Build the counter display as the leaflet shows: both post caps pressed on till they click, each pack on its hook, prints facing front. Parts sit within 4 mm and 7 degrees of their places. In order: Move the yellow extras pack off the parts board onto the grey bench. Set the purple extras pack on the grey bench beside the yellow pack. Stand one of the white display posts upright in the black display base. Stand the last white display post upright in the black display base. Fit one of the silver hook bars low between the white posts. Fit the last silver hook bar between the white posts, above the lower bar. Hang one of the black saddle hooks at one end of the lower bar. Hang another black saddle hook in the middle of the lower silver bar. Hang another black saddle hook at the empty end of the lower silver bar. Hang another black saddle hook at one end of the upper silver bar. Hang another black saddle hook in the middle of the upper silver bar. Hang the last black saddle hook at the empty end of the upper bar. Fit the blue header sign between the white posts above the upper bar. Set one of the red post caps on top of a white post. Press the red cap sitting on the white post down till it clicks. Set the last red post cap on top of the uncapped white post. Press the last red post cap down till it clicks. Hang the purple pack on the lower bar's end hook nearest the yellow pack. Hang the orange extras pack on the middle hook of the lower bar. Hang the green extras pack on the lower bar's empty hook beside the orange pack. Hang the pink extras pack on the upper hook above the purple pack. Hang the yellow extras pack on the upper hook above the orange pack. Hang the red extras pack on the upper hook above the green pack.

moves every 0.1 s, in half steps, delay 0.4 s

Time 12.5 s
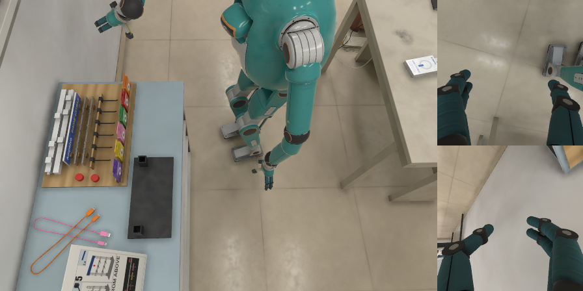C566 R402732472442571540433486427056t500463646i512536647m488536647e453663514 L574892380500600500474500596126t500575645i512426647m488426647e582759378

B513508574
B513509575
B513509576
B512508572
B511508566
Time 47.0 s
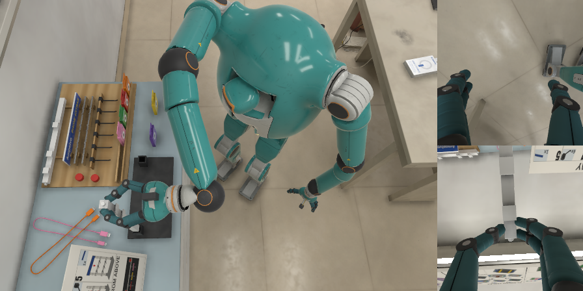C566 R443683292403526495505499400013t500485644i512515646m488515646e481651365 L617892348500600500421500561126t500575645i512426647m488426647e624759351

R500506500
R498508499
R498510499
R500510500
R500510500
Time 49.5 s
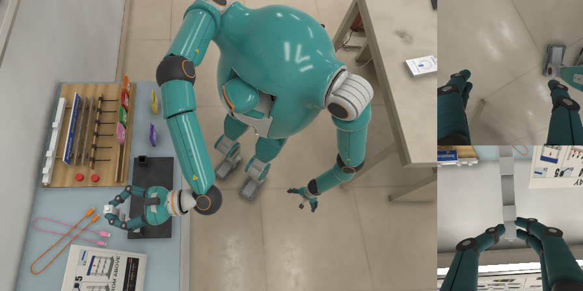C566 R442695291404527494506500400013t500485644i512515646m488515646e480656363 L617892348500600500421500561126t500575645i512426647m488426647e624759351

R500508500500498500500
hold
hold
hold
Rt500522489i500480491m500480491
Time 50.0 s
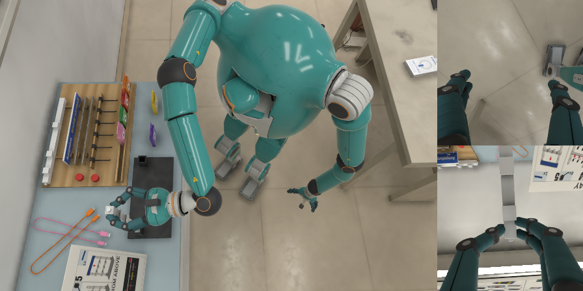C566 R442697291404527494506500400013t500485644i512515646m488515646e479657363 L617892348500600500421500561126t500575645i512426647m488426647e624759351

Rt500508497i500493498m500493498
Rt500499500i500501500m500501500
Rt500498500i500502500m500502500
Rt500497500i500503500m500503500
Rt500497500i500504500m500504500
Rt500493500i500506500m500506500
Rt500495500
hold
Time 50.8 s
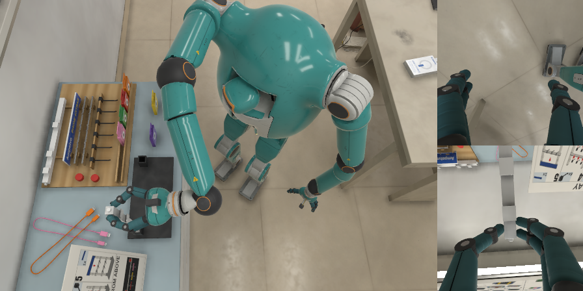C566 R442698291404527493507500400019t500482645i512518646m488518647e479657363 L617892348500600500421500561126t500575645i512426647m488426647e624759351

Rm500502500
hold
Rt500499501
hold
hold
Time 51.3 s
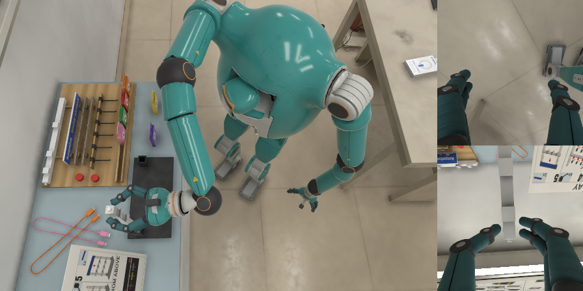C566 R442698291404527493507500400030t500476645i512523646m488523647e479657363 L617892348500600500421500561126t500575645i512426647m488426647e624759351

R523480501
R542462508503500499500
R529466535511494494500
R502482565522486487500
R476494587528482483500e422418566
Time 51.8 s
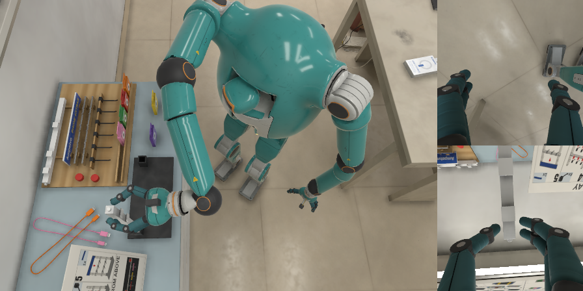C566 R444696291404527493507500400032t500475646i512523646m488524647e480656363 L617892348500600500421500561126t500575645i512426647m488426647e624759351

R460508596531480480500e416430577
R451518597537480478500e409450584
R444524594537480478500e411464590
R436536586537480478500e416480587
R432542581537478478500e421494587
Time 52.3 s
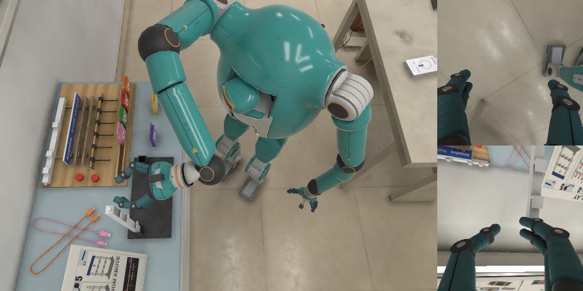C566 R443692309409539487521518404032t500475646i512524646m488524647e466638377 L617892348500600500421500561126t500575645i512426647m488426647e624759351

R430546573535480477500e428504584
R430544569534480479500
R428550568536480480500
R427548570534478479500
R427548570535478477500
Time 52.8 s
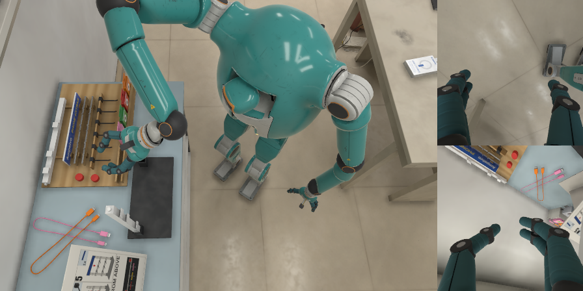C566 R426702332422561487546542422032t500475646i512524646m488524647e443633401 L617892348500600500421500561126t500575645i512426647m488426647e624759351

R428548568534478479500e467522562
R428548568536478480500e475520552
R429546566536478480500e477524547
R428548568534478479500e480526539
R427550570534478479500
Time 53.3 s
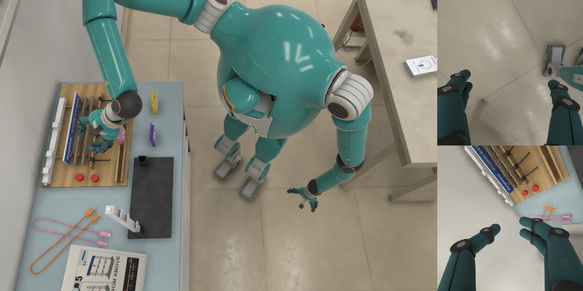C566 R407716351438578495569552449032t500475646i512524646m488524647e430639421 L617892348500600500421500561126t500575645i512426647m488426647e624759351

R430548567534478479500
R428550568536478480500
R435544562533480483500
R445538552527482485500e484538502
R465524534517488490500
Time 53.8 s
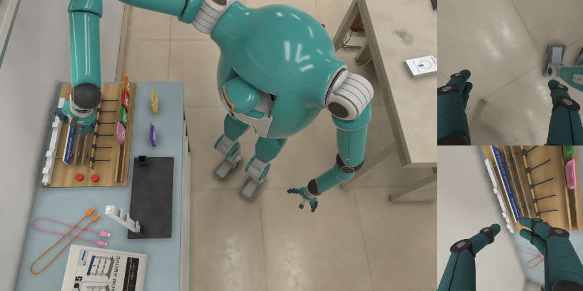C566 R387730370454588512586548482032t500475646i512524646m488524647e424647430 L617892348500600500421500561126t500575645i512426647m488426647e624759351

R485510516
hold
hold
hold
hold
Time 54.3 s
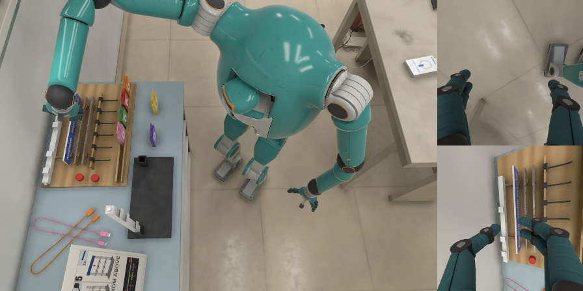C566 R375738382462589524592539503032t500475646i512524646m488524647e421654432 L617892348500600500421500561126t500575645i512426647m488426647e624759351

B502501500
B511505500
B524512500
B534517500
R498504488503500499500 B535517500
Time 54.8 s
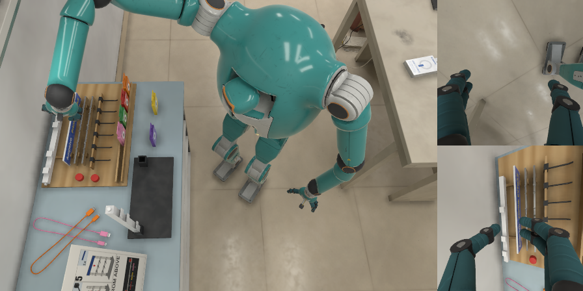C566 R375738382461589524592539503032t500475646i512524646m488524647e421654431 L617892348500600500421500561126t500575645i512426647m488426647e624759350

B526513500
hold
B501500500
B499499500
B501500500
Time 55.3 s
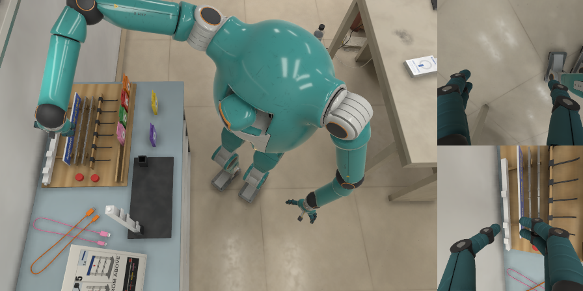C566 R372738364462589525592539503032t500475646i512524646m488524647e418654414 L614892331500600501421500561126t500575645i512426647m488426647e621759334

B503501500
B504502500
B505503500
B506503500
B506503500
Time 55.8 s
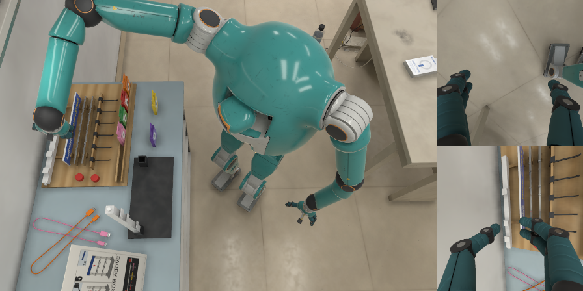C566 R372738364462589525592539503032t500475646i512524646m488524647e417654413 L613892330500600500421500561126t500575645i512426647m488426647e620759333

B507503500
B507504500
B508504500
B508504500
B509504500
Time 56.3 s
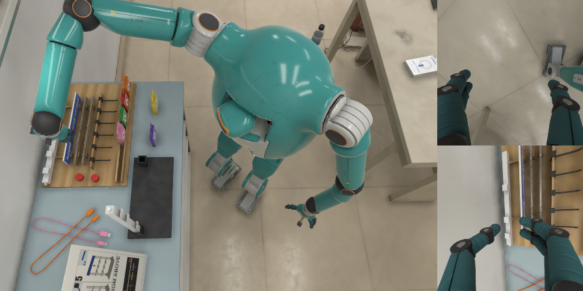C566 R371738361462589525592539503032t500475646i512524646m488524647e417654410 L613892327500600500421500561126t500575645i512426647m488426647e620759330

B509504500
B509504500
B509505500
B509505500
B510505500
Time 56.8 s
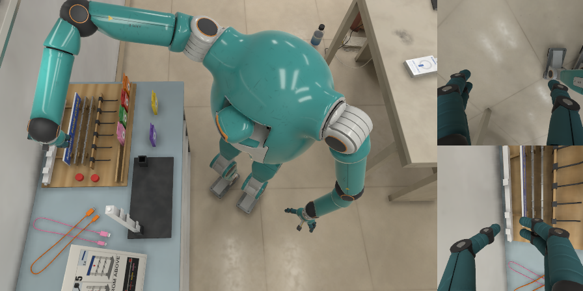C566 R370738356462589525592539503032t500475646i512524646m488524647e416654405 L612892322500600500421500561126t500575645i512426647m488426647e619759325

B510505500
B509505500
B509504501
B509504500
B509504500
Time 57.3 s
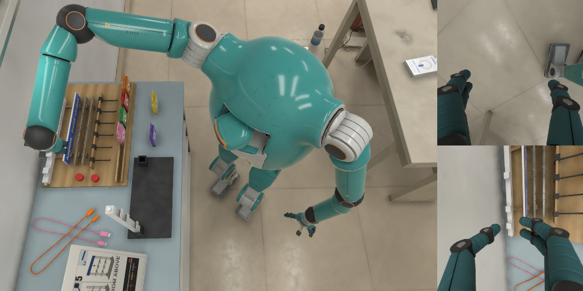C566 R369738350462589525592539503032t500475646i512524646m488524647e415654399 L610892316500600500421500561126t500575645i512426647m488426647e617759319

B509504500
B508504500
B507504500
B507504500
B506503500
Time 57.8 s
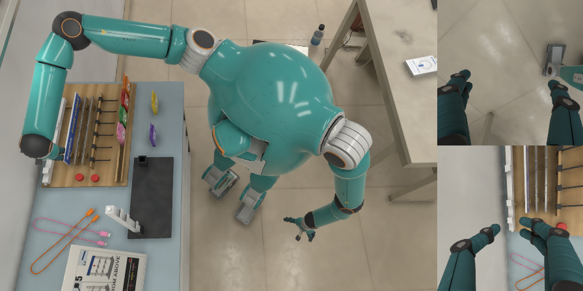C566 R367738344462589525592539503032t500475646i512524646m488524647e413654394 L609892311500600500421500561126t500575645i512426647m488426647e616759314

B506502500
B505502500
B504502500
B503502500
B503502500
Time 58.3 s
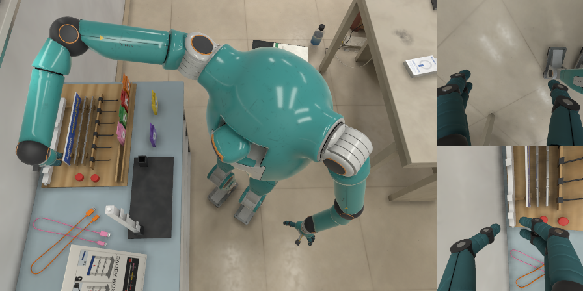C566 R367738340462589525592539503032t500475646i512524646m488524647e412654390 L609892307500600500421500561126t500575645i512426647m488426647e615759310

hold
hold
hold
hold
hold
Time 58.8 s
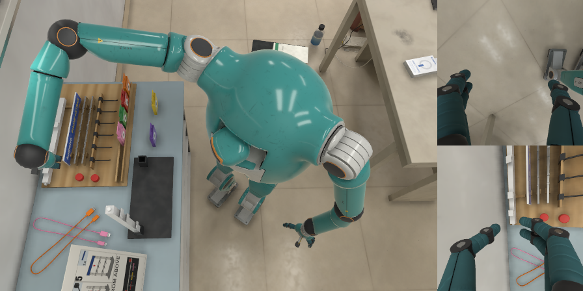C566 R366738338462589525592539503032t500475646i512524646m488524647e412654388 L608892305500600500421500561126t500575645i512426647m488426647e615759308

hold
hold
hold
hold
hold
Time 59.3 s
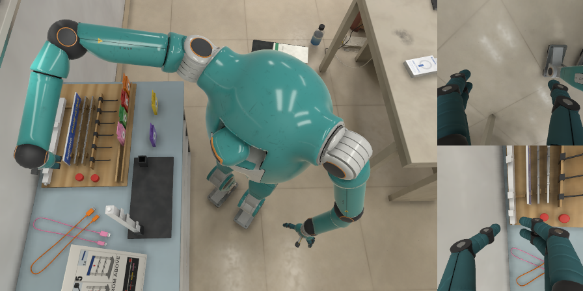C566 R366738339462589525592539503032t500475646i512524646m488524647e412654388 L608892305500600500421500561126t500575645i512426647m488426647e615759308

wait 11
R489520496t500503499i500499500m500498500
R480542492t500507498i500496499m500495499
R471560491t500503499i500499500m500498500
R465568490t500506499i500496499m500496499
R468572494t500498501i500501501m500501501
R472572495m500501500
R475562497499500502500t500496501e498540471
R481550499m500501500e501532477
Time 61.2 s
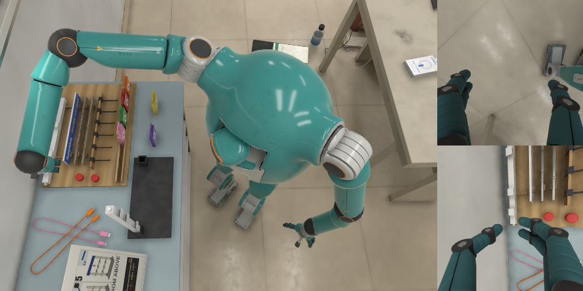C566 R361748337462589525592539503025t500479644i512522646m488521646e411662382 L608892305500600500421500561126t500575645i512426647m488426647e615759308

R489528500
hold
hold
hold
hold
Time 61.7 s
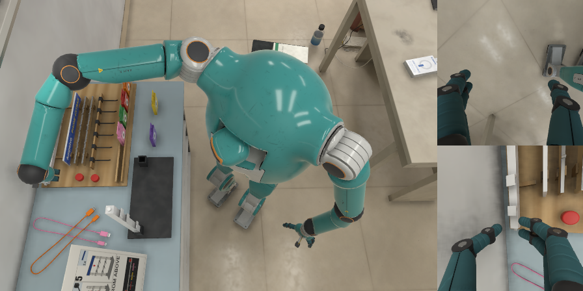C566 R355764336462589525592539503028t500477645i512522647m488522646e410673375 L608892305500600500421500561126t500575645i512426647m488426647e615759308

R496520500
R493540502
R493544502
R496534500
R500528500
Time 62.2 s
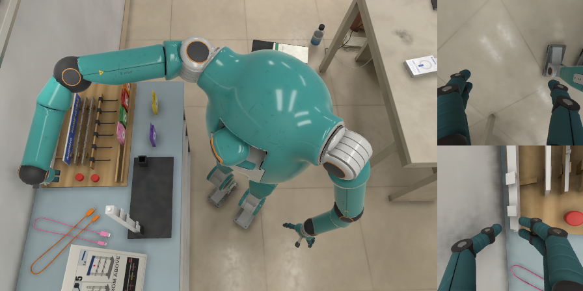C566 R354766336461589525592539503028t500477645i512522647m488522647e410674375 L608892305500600500421500561126t500575645i512426647m488426647e615759308

R503524499498500499500
R506512500499498491500
R513502501501494481500
R518500503501492475500
R521500502501492470500
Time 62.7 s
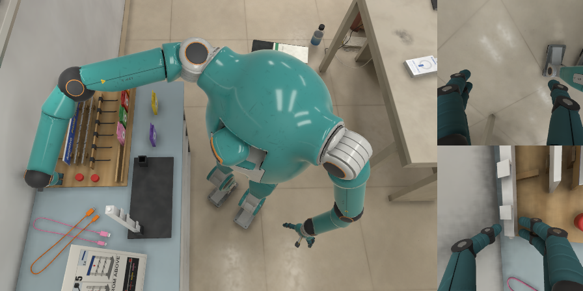C566 R354776336462589524592539502028t500477645i512522647m488522647e410681373 L608892305500600500421500561126t500575645i512426647m488426647e615759308

R519498501501490470500
R519500501503490471500
R518500503502490473500
R516500502503492477500
R510500502501496486500
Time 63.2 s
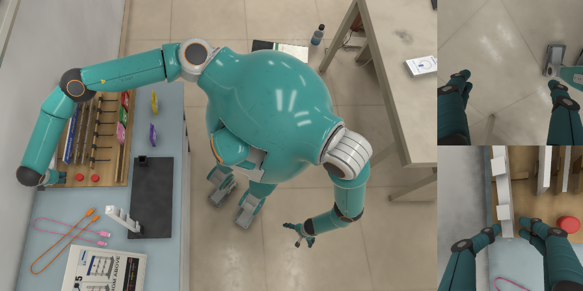C566 R359776337482595524598517510028t500476646i512522647m488522647e410684374 L608892305500600500421500561126t500575645i512426647m488426647e615759308

hold
hold
hold
Rt500508500i500491500m500492500
Rt500503499i500497499m500498499
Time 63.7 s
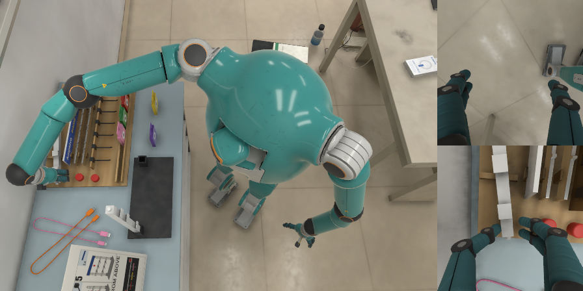C566 R362776337496597525599500516028t500476646i512522647m488522647e411687372 L608892305500600500421500561126t500575645i512426647m488426647e615759308

Rt500514495i500488496m500489497
Rt500525488i500480492m500480492
Rt500532482i500474488m500474488
Rt500530484i500476489m500475489
hold
hold
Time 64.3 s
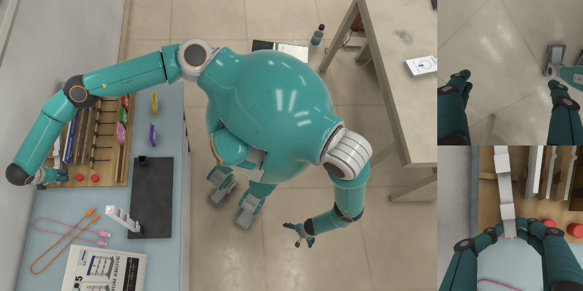C566 R362776337496597525599500515015t500484644i512515645m488516645e411688372 L608892305500600500421500561126t500575645i512426647m488426647e615759308

R501468503490500504500e489454534
R506436507478500506500
R512410509469500507500
R516406508467500508500
R516402508465500512500
R518406509465502512500e516444607
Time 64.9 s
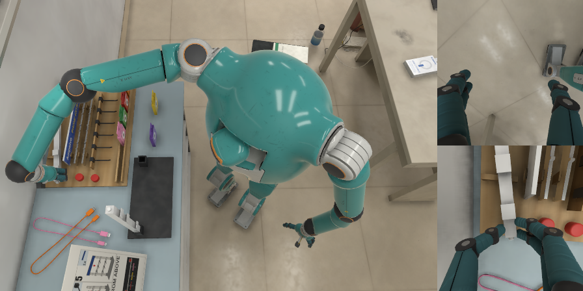C566 R362769337494598517599504515013t500485644i512515645m488516646e409678380 L608892305500600500421500561126t500575645i512426647m488426647e615759308

R518410509465502512500e524452602
R519412507464502514500
R516416508465504512500
R514418508465504512500
R514420508465504512500
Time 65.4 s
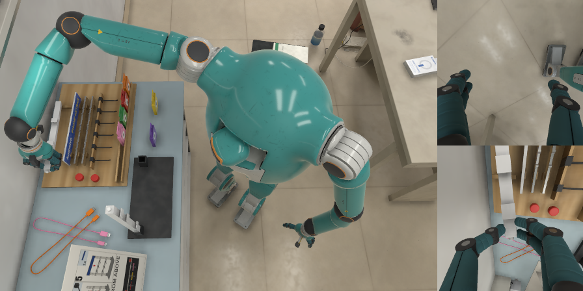C566 R367743339483597484598519511013t500485644i512515645m488516645e411661410 L608892305500600500421500561126t500575645i512426647m488426647e615759308

R515420506465504512500
R515422506465504512500
R515422506465506512500
R510422506468510509500
R506424502469516507500
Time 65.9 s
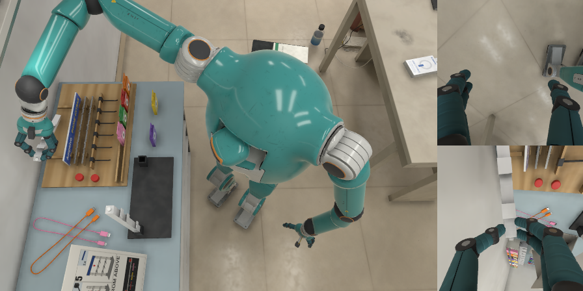C566 R371721340470584454595532498013t500485644i512515646m488516645e421658433 L608892305500600500421500561126t500575645i512426647m488426647e615759308

R503424497473524504500
R501428492476528501500
R502432484476528501500
R504438478476528501500
R507442472476530501500
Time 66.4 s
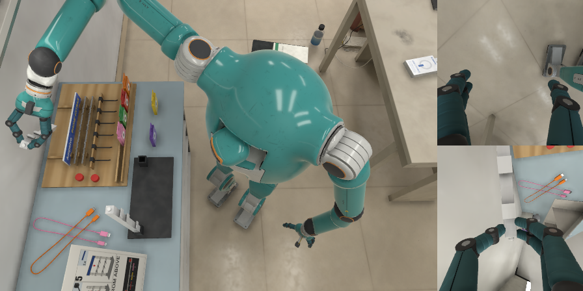C566 R373699341457564436590536475013t500485644i512515646m488516645e429659446 L608892305500600500421500561126t500575645i512426647m488426647e615759308

R507446471476530501500
R508448469476530501500
R508448469476530501500
R508448469476530501500
R510452470476528501500t500528485i500475488
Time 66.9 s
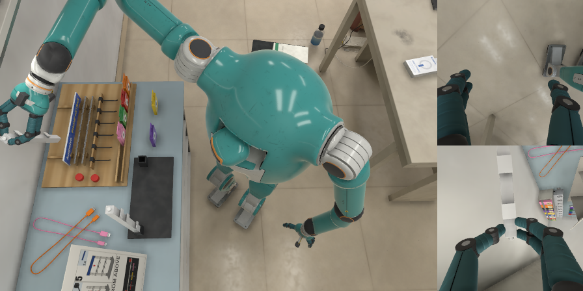C566 R374682335439549437579527445013t500485644i512515646m488516645e428658444 L608892305500600500421500561126t500575645i512426647m488426647e615759308

R513460468476528501500
R514472469476530501500e477480439
R515482467476530501500e478476435
R514490469476528501500
R510500474480524501500
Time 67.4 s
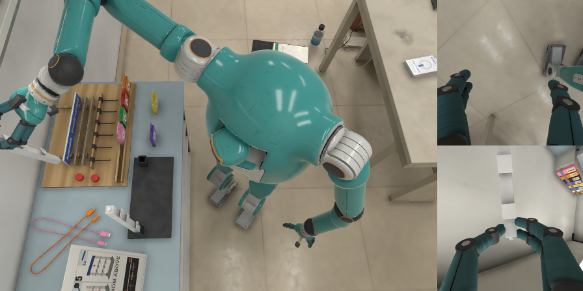C566 R376668326423535447560512421013t500485644i512515646m488516646e421655432 L608892305500600500421500561126t500575645i512426647m488426647e615759308

R508500480485518500500
hold
R503498499497504501500
hold
R501500498
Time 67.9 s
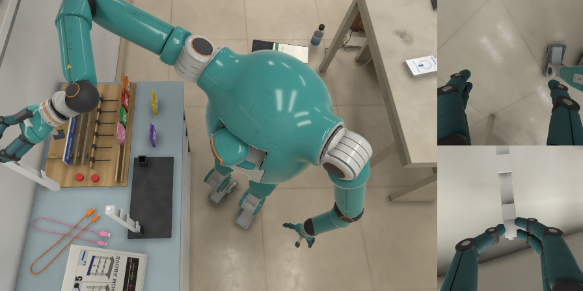C566 R379666319412525460540495408013t500485644i512515646m488516646e416650416 L608892305500600500421500561126t500575645i512426647m488426647e615759308

B499500499
B494503492
B485508478
B475514462
B466519449
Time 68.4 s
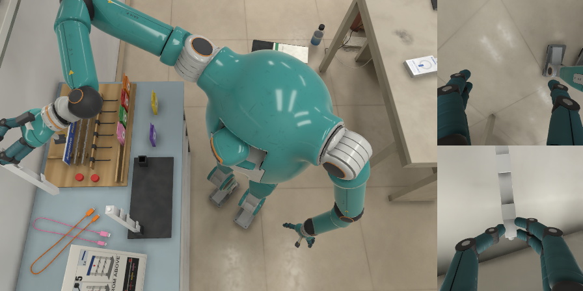C566 R379666319411525462538494408013t500485644i512515646m488516646e416650415 L608892305500600500421500561126t500575645i512426647m488426647e615759308

B459522440
Rm500475488 B455525433
B454526430
B455526432
B459523439
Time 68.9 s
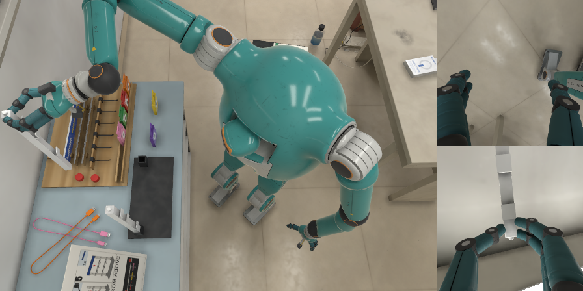C566 R389666350406525476524494403013t500485644i512515646m488516646e440650439 L614892301500600500431500572126t500575645i512426647m488426647e621759303

R496502498500500498500 B464519447
B473514459
B483509473
hold
hold
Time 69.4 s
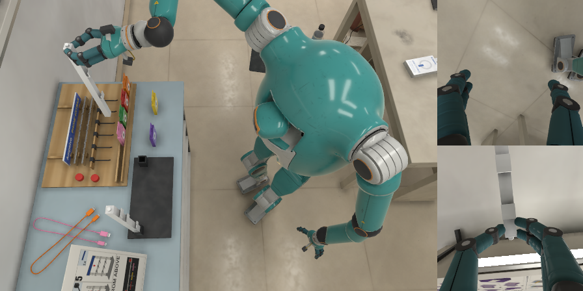C566 R416665395403525499500494400013t500485644i512515646m488516646e486650470 L622892294500600500450500587126t500575645i512426647m488426647e629759294

hold
hold
hold
hold
hold
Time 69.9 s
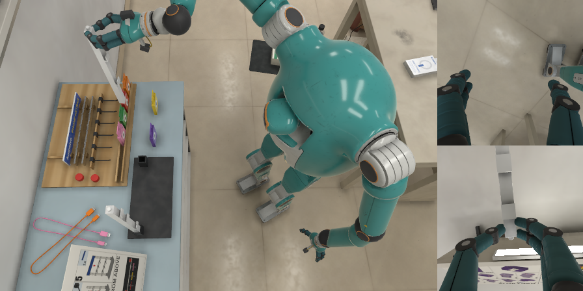C566 R421666403403525503495494400013t500485644i512515646m488516646e496650474 L622892293500600500454500589126t500575645i512426647m488426647e630759292

hold
hold
hold
R510500473500498500500
R520502443500496500500
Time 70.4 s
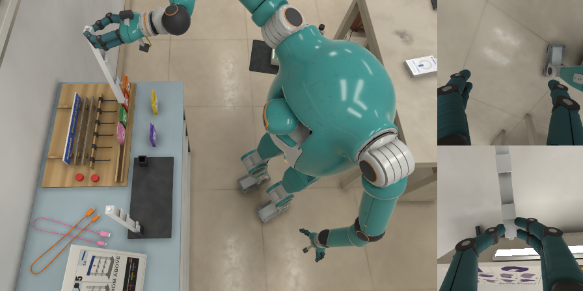C566 R421666403403525503495494400013t500485644i512515646m488516646e496650474 L622892293500600500454500589126t500575645i512426647m488426647e630759292

R529502420500494500500
R534500412500494500500
R536500407500494502500e467478424
R536502405500494502500
R536502405500494500500
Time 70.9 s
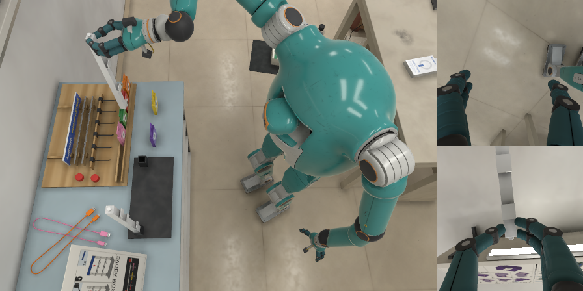C566 R425666393403525501498494400013t500485644i512515646m488516646e491649467 L622892293500600500454500589126t500575645i512426647m488426647e630759292

R534508410500494500500
R529524420
R523540430500496500500
R518550445e486512437
R515548459
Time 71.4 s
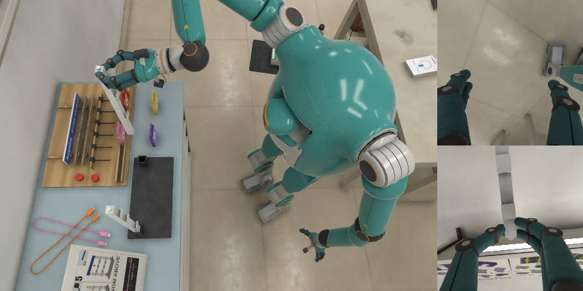C566 R435667367403525495504494400013t500485644i512515646m488516646e483645444 L622892293500600500454500589126t500575645i512426647m488426647e630759292

R509530477
hold
R500500500
hold
hold
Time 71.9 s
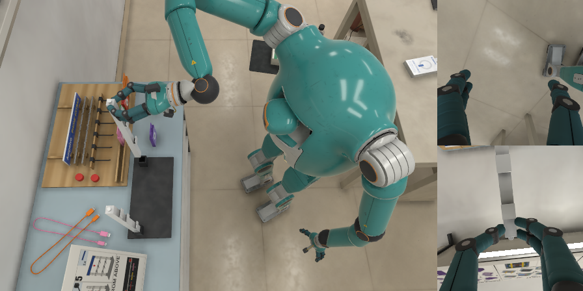C566 R440678354403525494505494400013t500485644i512515646m488516646e479648429 L622892293500600500454500589126t500575645i512426647m488426647e630759292

R498502500500498502500
R494506502500496502500t500527486i500475487m500474487
R496510502
R498514502
R500516500
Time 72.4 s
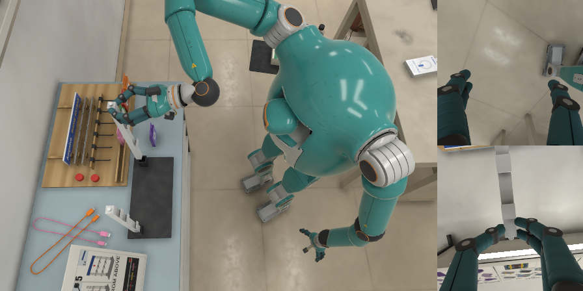C566 R440678354403524493506494400013t500485644i512515646m488516646e479648429 L622892293500600500454500589126t500575645i512426647m488426647e630759292

R500514500
hold
hold
R502500500
hold
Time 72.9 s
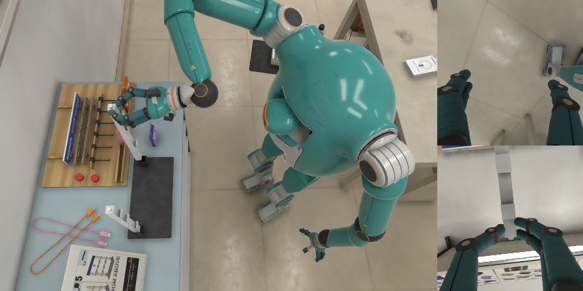C566 R439682354403524492507494400013t500484644i512514645m488515646e478650429 L622892293500600500454500589126t500575645i512426647m488426647e630759292

hold
hold
R500500500
R500504500
R500508500
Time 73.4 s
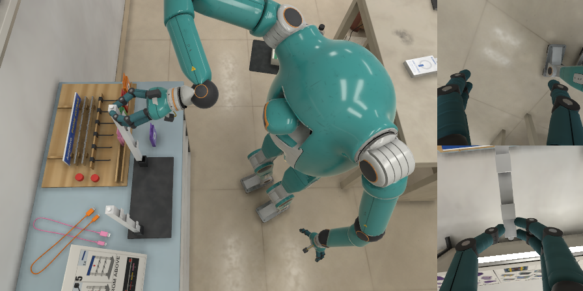C566 R439682354403524492507494400013t500484644i512514645m488515646e478650429 L622892293500600500454500589126t500575645i512426647m488426647e630759292

R500510502
R500510502
R498510500
R500510500
R500510500
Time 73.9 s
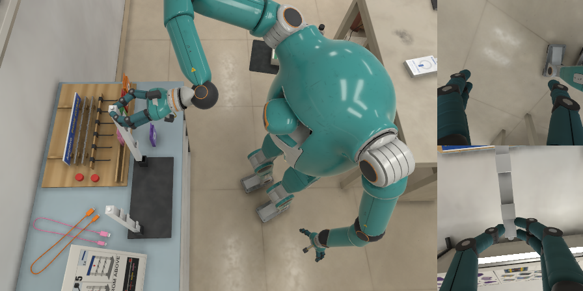C566 R439684354403524492507494400013t500484644i512514645m488515646e478651429 L622892293500600500454500589126t500575645i512426647m488426647e630759292

R500510500
R500514500500500500500
R498500500
hold
hold
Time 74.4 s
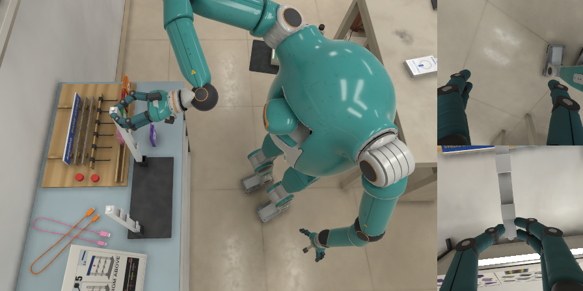C566 R439686354403523492507494400013t500484644i512514645m488515646e477652429 L622892292500600500454500589126t500575645i512426647m488426647e630759292

hold
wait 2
R498492500
R498482500
R502474502
R506476502
